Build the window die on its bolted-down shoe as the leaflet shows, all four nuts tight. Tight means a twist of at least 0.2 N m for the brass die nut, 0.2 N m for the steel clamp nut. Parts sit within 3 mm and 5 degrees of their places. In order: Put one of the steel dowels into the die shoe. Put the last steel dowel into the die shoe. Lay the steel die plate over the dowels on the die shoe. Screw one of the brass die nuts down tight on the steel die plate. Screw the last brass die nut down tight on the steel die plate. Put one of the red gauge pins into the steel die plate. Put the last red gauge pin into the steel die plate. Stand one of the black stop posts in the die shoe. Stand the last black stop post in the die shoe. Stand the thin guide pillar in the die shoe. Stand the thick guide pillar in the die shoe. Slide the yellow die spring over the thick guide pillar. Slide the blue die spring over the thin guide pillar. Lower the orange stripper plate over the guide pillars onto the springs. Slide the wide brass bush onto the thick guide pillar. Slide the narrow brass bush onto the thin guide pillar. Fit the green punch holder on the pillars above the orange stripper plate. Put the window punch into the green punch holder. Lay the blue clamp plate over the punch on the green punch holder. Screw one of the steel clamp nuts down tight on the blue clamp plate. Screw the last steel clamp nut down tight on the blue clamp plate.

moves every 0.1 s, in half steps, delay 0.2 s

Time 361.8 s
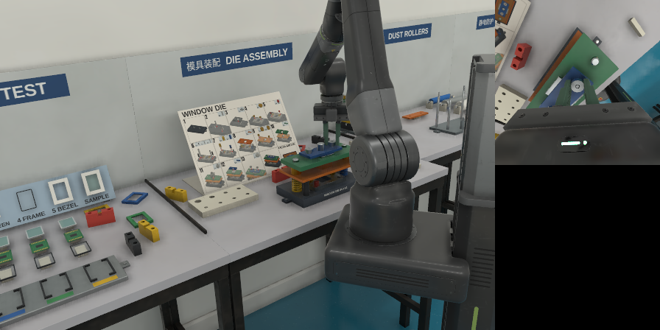C520 R560607583500600500591500458023e559481518

R499498496500604500500
R499498497500604500500
R499498497500602500500
R499498497500602500500
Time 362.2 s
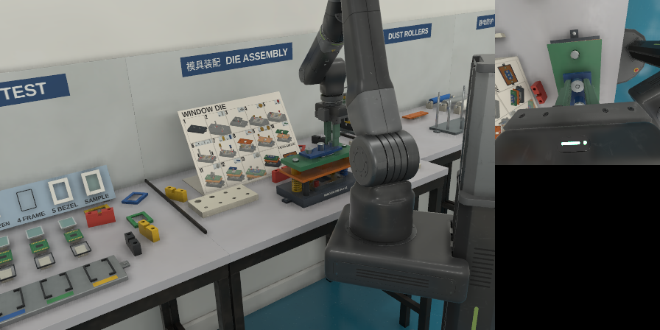C520 R560607583500600500534500406023e559481518

R499498497500604500500
R499498497500604500500
R499498497500604500500
R499498497500604500500
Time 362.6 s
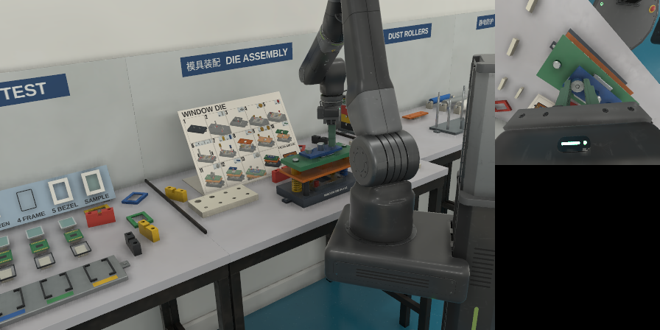C520 R560607582500600500457500410023e559481518

R499498497500596500500
R499498497500560500500
hold
hold
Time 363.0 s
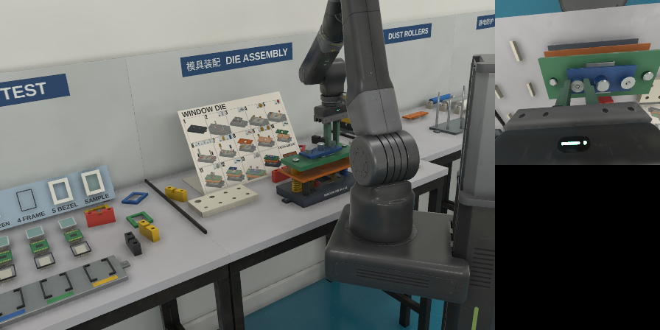C520 R560607582500600500411500454023e559481518

hold
R499498497500500500511
hold
hold
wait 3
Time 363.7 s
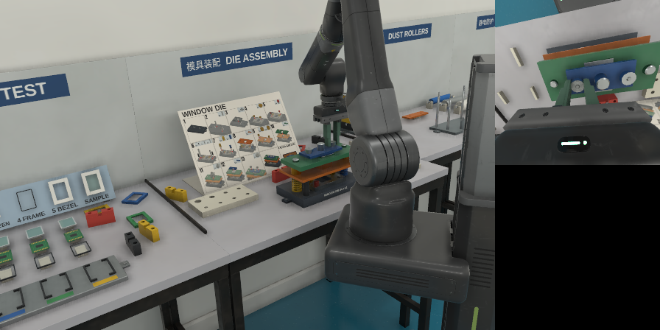C520 R560607582500600499411500455035e559481518

R500500500500476500500
R501500498500434500500
R499498497500408500500
R499498497500400500500
